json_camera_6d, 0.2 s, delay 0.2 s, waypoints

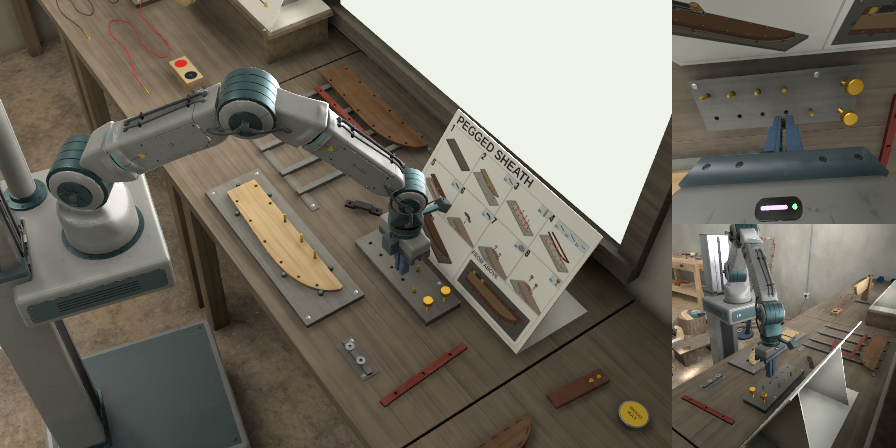R 137 88 1698, 1 66 75, 55 62 -56, 5. Base. Camera 2190, -1 -66 -75
{"arm": {"position": [0.137, 0.088, 1.698], "rotation": [0.838, -0.414, 0.356, 0.546, 0.622, -0.561], "gripper": 0.005}, "base": [0.000, 0.000, 0.000]}

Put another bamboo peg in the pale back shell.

{"arm": {"position": [0.057, 0.038, 1.717], "rotation": [0.836, -0.418, 0.355, 0.549, 0.624, -0.556], "gripper": 0.000}, "base": [0.000, 0.000, 0.001]}
